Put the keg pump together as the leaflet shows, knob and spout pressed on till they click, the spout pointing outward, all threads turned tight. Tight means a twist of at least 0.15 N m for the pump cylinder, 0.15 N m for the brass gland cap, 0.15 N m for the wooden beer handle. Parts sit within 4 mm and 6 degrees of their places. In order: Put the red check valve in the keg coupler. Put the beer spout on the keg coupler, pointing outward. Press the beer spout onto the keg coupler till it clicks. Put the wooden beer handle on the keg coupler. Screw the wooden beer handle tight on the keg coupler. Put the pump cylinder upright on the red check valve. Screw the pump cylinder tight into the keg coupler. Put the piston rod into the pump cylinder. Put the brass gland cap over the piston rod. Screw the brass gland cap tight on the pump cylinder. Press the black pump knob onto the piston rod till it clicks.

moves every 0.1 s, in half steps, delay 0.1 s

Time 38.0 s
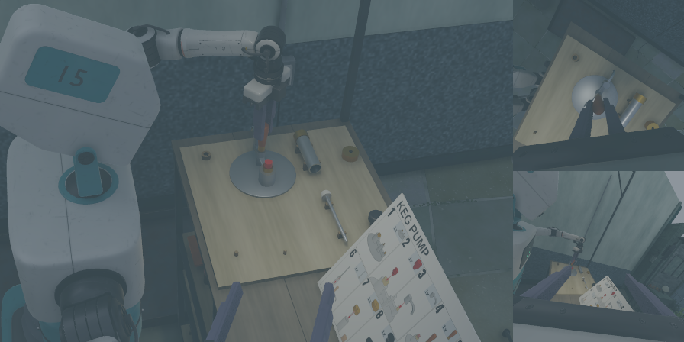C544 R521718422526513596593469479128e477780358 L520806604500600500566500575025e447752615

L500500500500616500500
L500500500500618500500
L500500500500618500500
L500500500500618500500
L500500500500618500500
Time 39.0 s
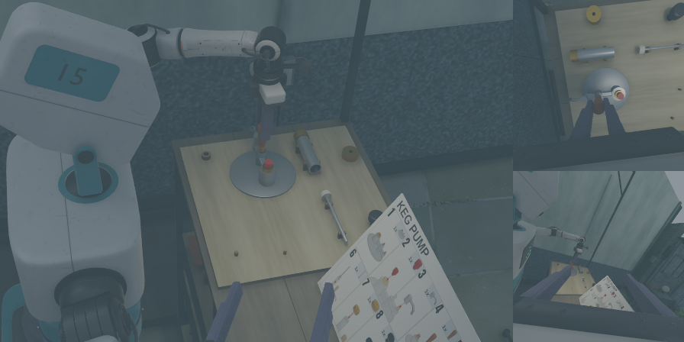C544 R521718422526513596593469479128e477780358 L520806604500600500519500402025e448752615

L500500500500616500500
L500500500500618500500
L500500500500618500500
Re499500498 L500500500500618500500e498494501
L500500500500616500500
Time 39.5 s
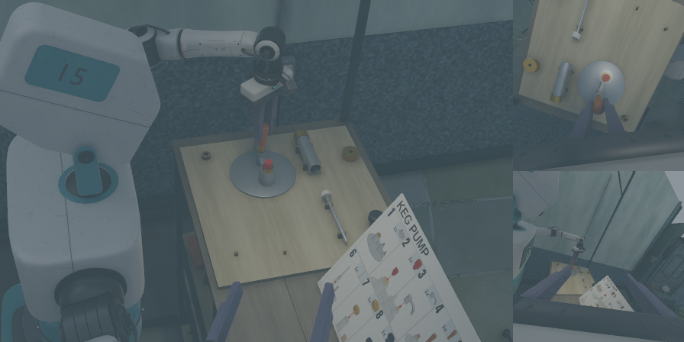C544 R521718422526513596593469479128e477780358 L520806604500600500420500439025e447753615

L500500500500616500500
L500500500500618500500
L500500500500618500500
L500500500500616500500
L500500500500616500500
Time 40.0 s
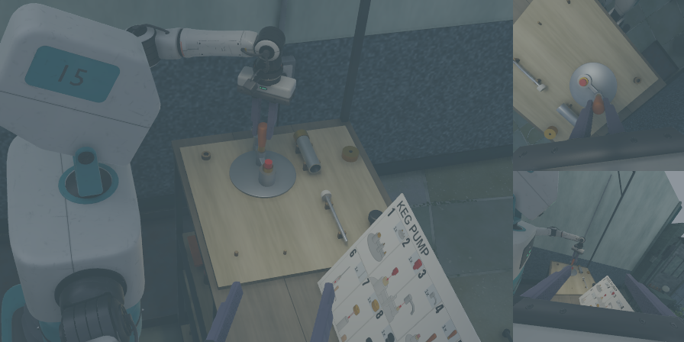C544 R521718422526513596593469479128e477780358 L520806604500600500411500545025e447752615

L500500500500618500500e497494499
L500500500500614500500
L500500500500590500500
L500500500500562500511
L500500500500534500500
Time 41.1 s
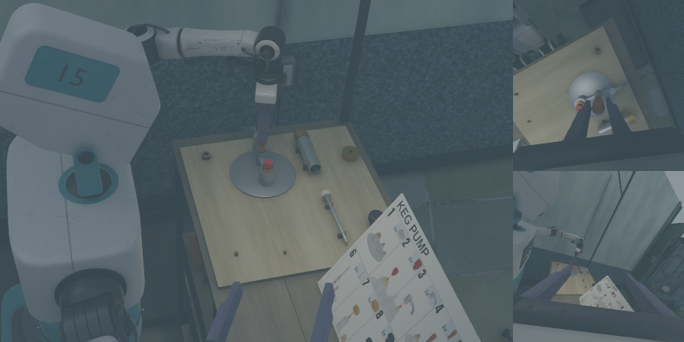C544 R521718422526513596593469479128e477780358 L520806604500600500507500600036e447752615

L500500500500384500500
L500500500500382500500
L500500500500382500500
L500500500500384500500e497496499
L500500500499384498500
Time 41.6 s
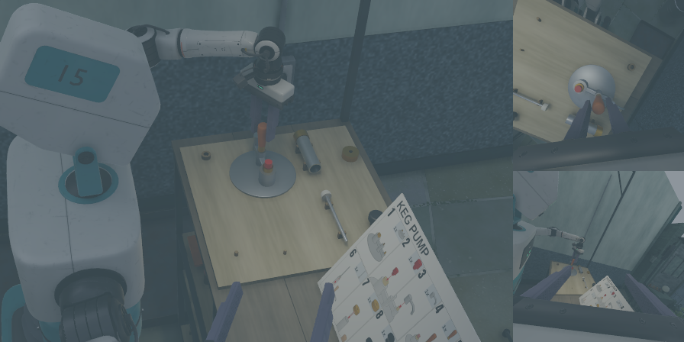C544 R521718422526513596593469479128e477780358 L520806604500600500417500557036e447753615

L500498500499382498500
L500500500500382500500
L500500500500384500500
L500500500500384500500e499496498
L500500500500382500500
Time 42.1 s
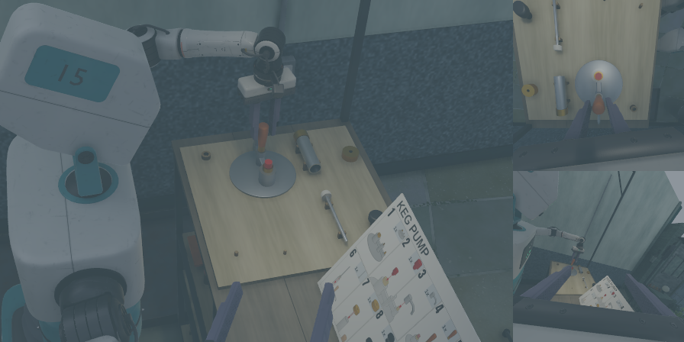C544 R521718422526513596593469479128e477780358 L520806604500600501413501451036e447753615

L500500500500382500500
L500500500500384500500
L500500500500384500500
L500500500500384500500
L500500500500382500500e497496499
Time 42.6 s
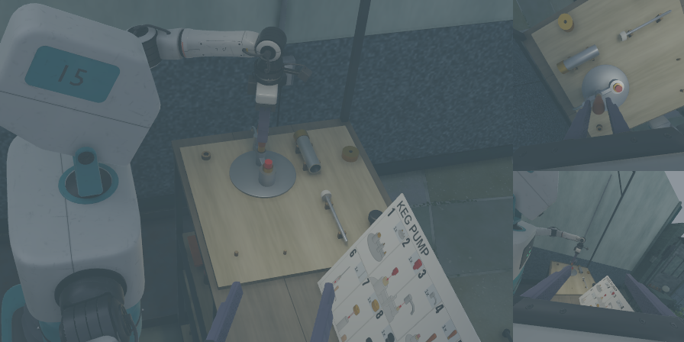C544 R521718422526513596593469479128e477780358 L520806604499600501494501400036e448752615

L499500498500382500500
L500500500502384499500
L500500500500384500500
L500500500500382500500
L500500500500382500500
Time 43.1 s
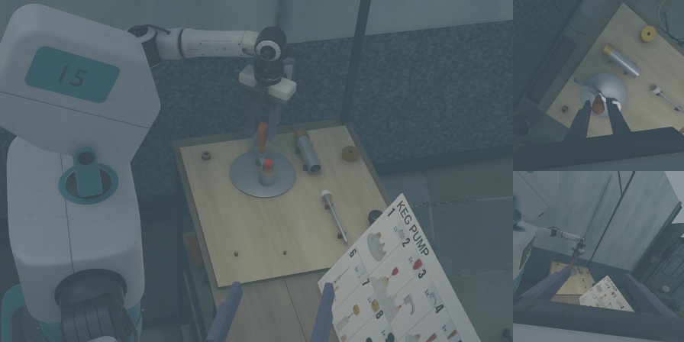C544 R521718422526513596593469479128e477780357 L520806604500600500592500460036e448752615

L500500500500384500500
L500500500500384500500e497492499
L500500500500382500500
L500500500500388500500
L500500500500410500500
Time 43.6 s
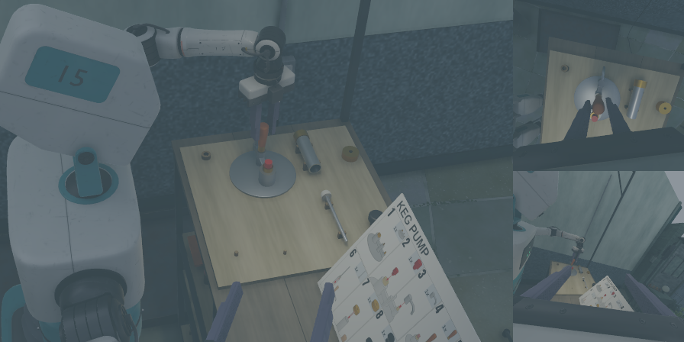C544 R521718422526513596593469479128e477780357 L520806604500600500583500556036e447752615

L500500500500438500464
L500500500498468501500
L500500500498490501500
L500500500500498500500
hold
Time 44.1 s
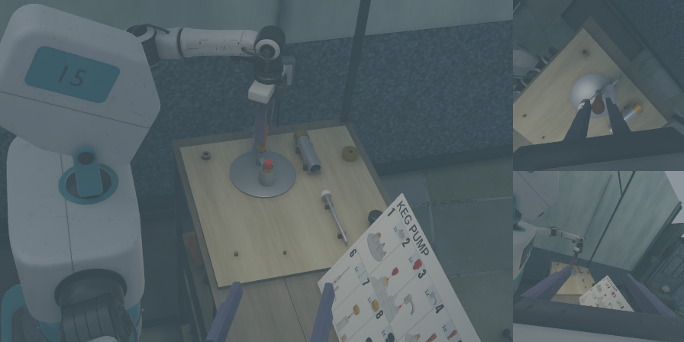C544 R521718422526513596593469479128e477780357 L520806604500600499535501594036e447752615

hold
hold
hold
L500500500500550500500
L500502500500600500500
L500502500500616500500
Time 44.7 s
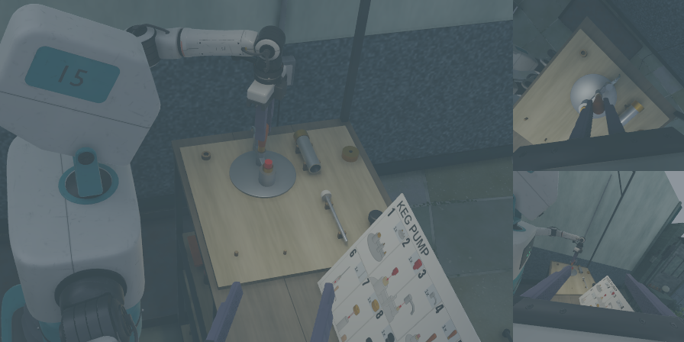C544 R521718422526513596593469479128e477780357 L520806604500600499549501587025e447752615

L500502500500616500500
L500502500500616500500
L500502500500618500500
L500502500500618500500e497496499
L500502500500616500500
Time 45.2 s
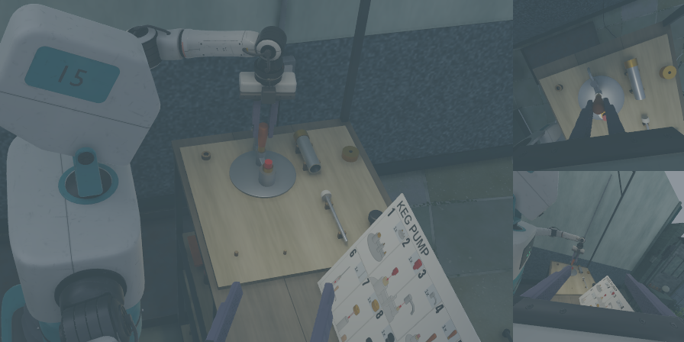C544 R521718422526513596593469479128e477780357 L520806604499600500600501496025e448753615

L500502500500616500500
L500502500500618500500
L500502500500618500500
L500502500500618500500
L500502500500618500500
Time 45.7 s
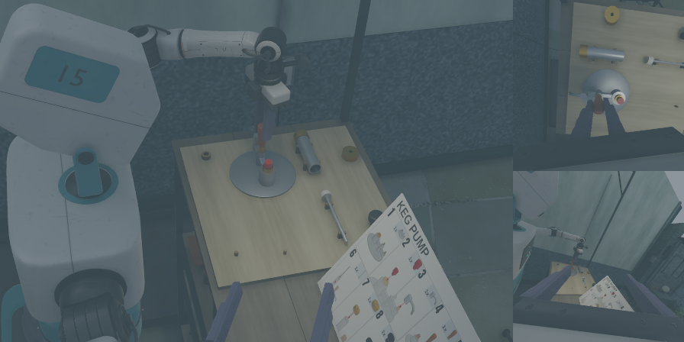C544 R521718422526513596593469479128e477780358 L520806604499600501540501408025e448753615

L500502500500616500500e496496500
L500502500500616500500
L500502500500618500500
L500502500500618500500
L500502500500616500500
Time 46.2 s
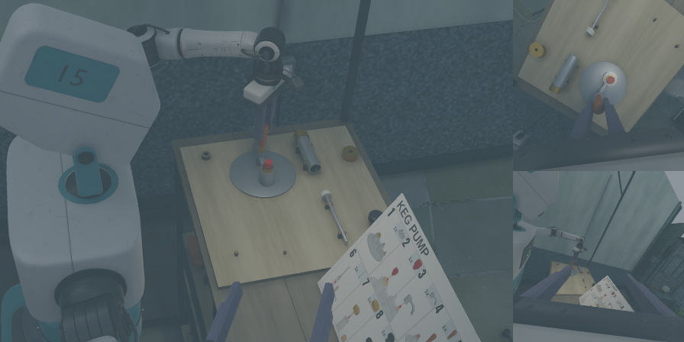C544 R521718422526513596593469479128e477780358 L520806604500600501436501423025e447752615

L502502499500616500500
L502502499500618500500e499492498
L500502500500618500500
L500502500500618500500
L500502500500618500500
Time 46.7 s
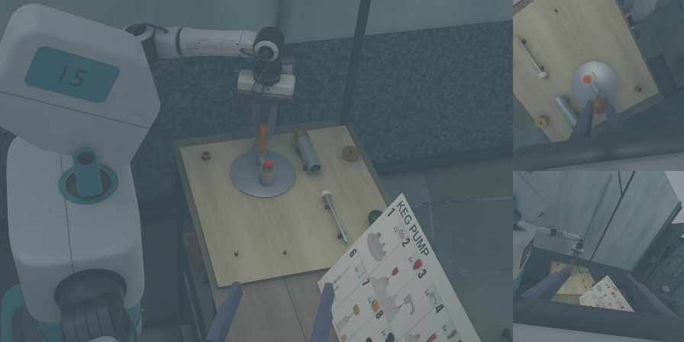C544 R521718422526513596593469479128e477780357 L520806604501600500403501524025e447752615

L499502498500616500500
L499502498500616500500
L499502498500614500500
L500502500501590502500
L500502500501562502511
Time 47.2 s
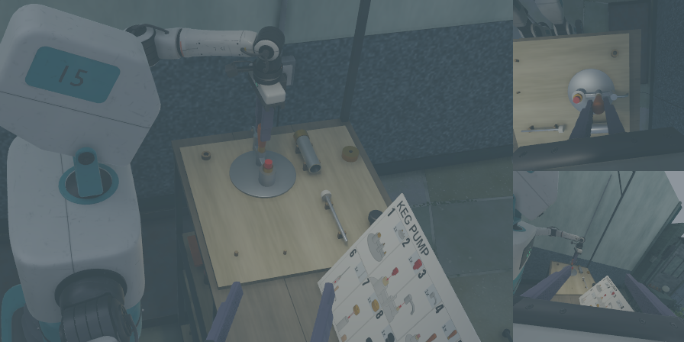C544 R521718422526513596593469479128e477780357 L520806604501600499477501597025e447752615

L500502500500534500500
hold
hold
hold
hold
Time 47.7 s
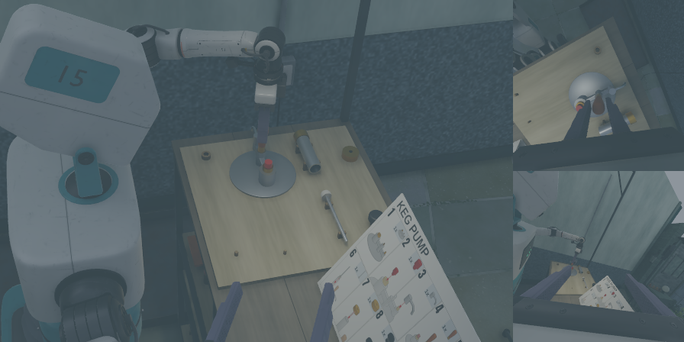C544 R521718422526513596593469479128e477780357 L520806604500600499507501600036e447753615

L500498500
hold
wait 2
L500500500500450500500
L500500500500402500500
L500500500500384500500e496494500
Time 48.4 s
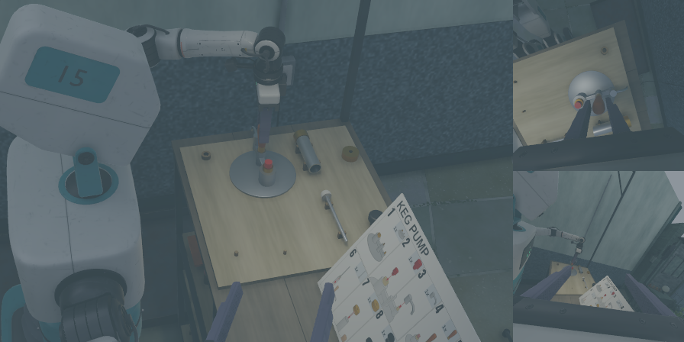C544 R521718422526513596593469479128e477780357 L520806604500600499492501600036e447753615

L500500500500382500500
L500498500500382500500
L500500500500388500500
L500500500500412500500
L500500500500438500464
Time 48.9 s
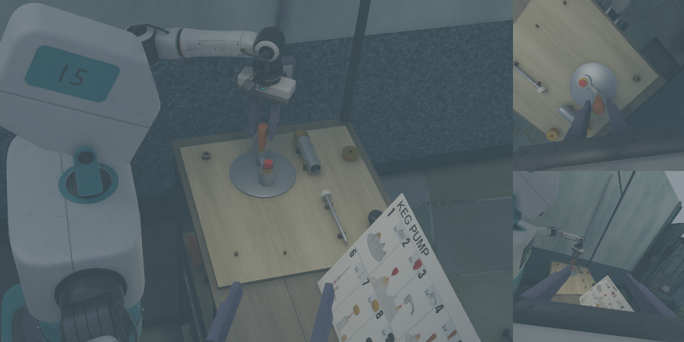C544 R521718422526513596593469479128e477780358 L520806604501600500405500531036e447752615

L500500500500468500500
L500500500500490500500
hold
hold
hold
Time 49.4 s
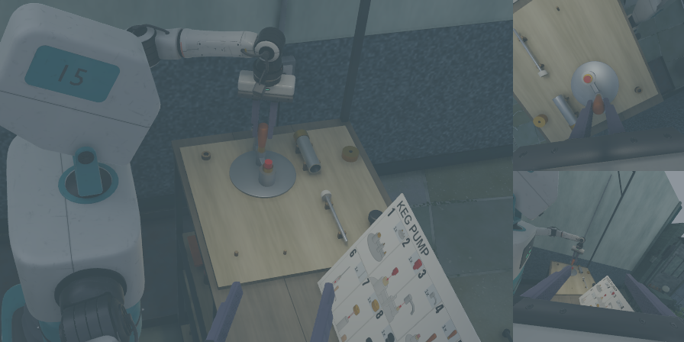C544 R521718422526513596593469479128e477780358 L520806604500600501401500510025e447752615

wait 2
L500500500500550500500
L500502500500600500500
L500502500500616500500
Re500502500 L500504500498612501500e500496500
L500504500498590501500
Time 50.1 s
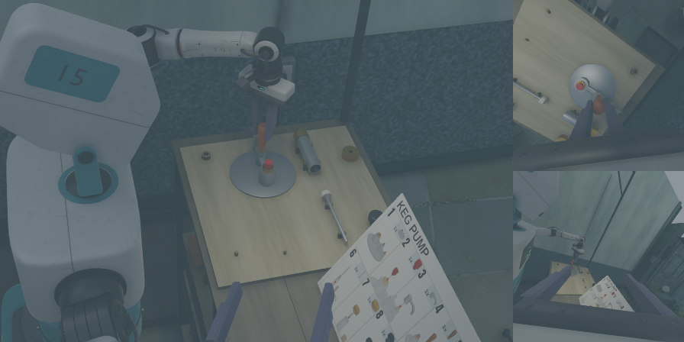C544 R521718422526513596593469479128e477780358 L520806604501600500423500564025e447753615

L500504500500564500500
L500504500500536500500
hold
hold
L500504500500502500524
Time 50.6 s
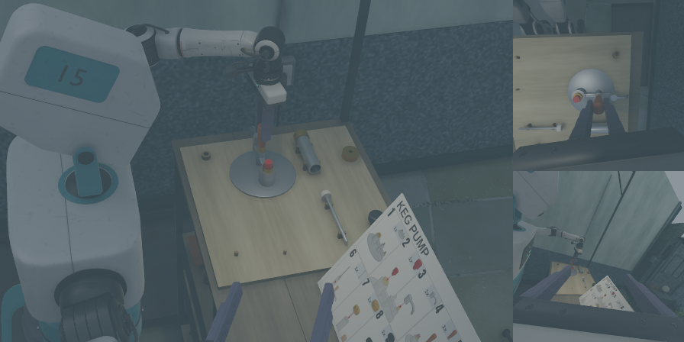C544 R521718422526513596593469479128e477780358 L520806604500600500463501593025e447752615

hold
hold
hold
hold
hold
L500494500
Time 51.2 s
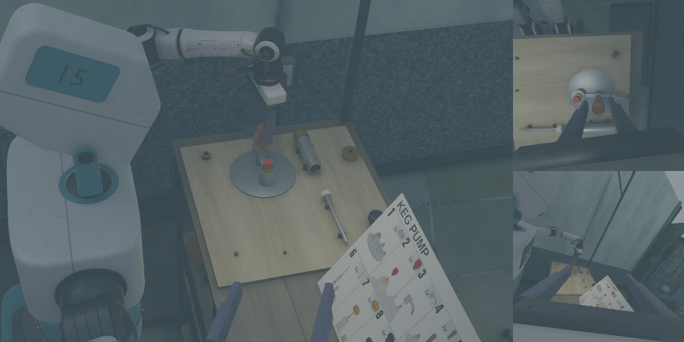C544 R521718422526513596593469479128e477780358 L520807604500600499464501593049e447752615

L500468500
L506442499502496499500
L527438491510476494500
L549448484518452487500
L568482482526434482500
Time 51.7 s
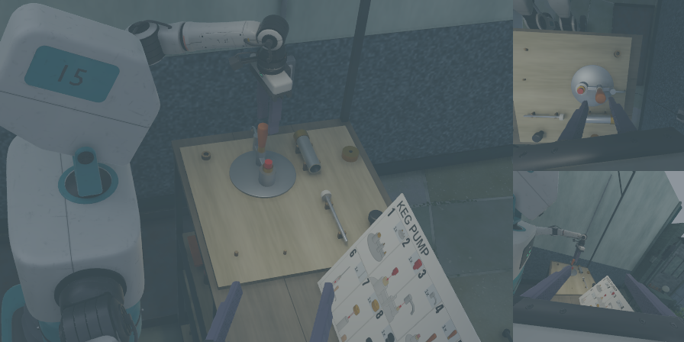C544 R521718422526513596593469479128e477780358 L524795603504600505452498588049e450749614

L577516484531422479500
L575538485532418476500
L569546491531418474500
L561554496532418476500
L555562502532420476500
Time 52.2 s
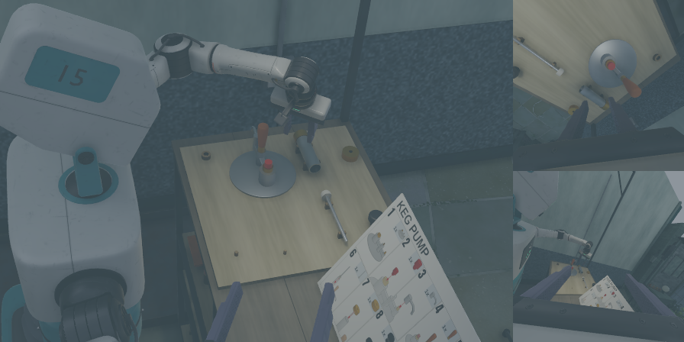C544 R521718422526513596593469479128e477780358 L544802599507592538405495530049e468749603

L544564511530426477500
L531562516525436480500
L517550520518460487500
L506536517508482493500
L500520512502494496500
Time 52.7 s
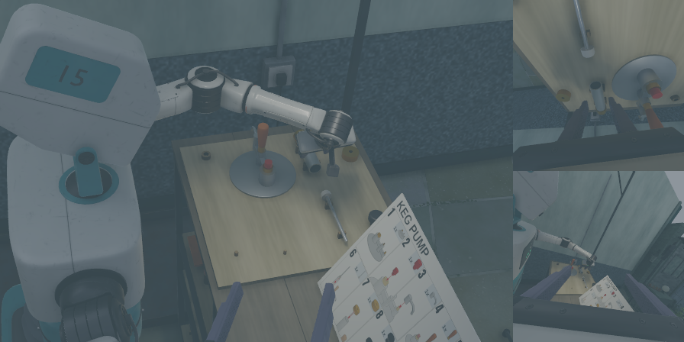C544 R521718422526513596593469479128e477780358 L553817602493581559403509476049e485757585

L499508505
hold
hold
L500516512
L497532523
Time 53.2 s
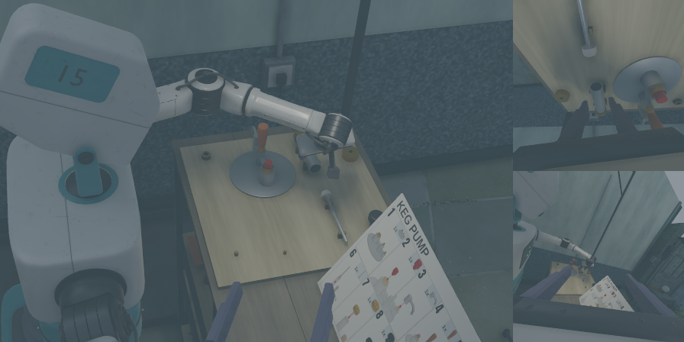C544 R521718422526513596593469479128e477780358 L553819604494580559404511475049e485758584

L496538528
L498536527
L497528523
L498520515
L500510507
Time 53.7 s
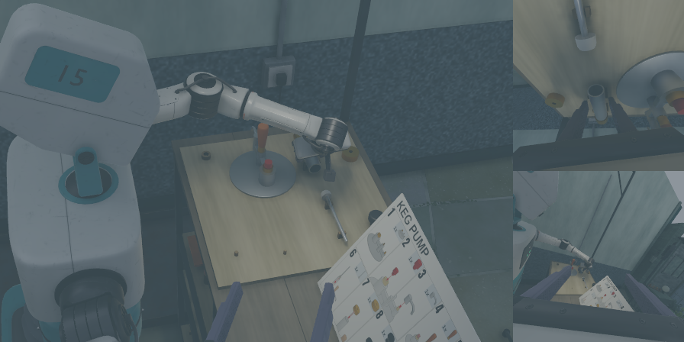C544 R521718422526513596593469479128e477780358 L552828610493580559404510475049e484762586

hold
L499500498
L499500498500500500460
L500500500500500500460
L500500500500500500460
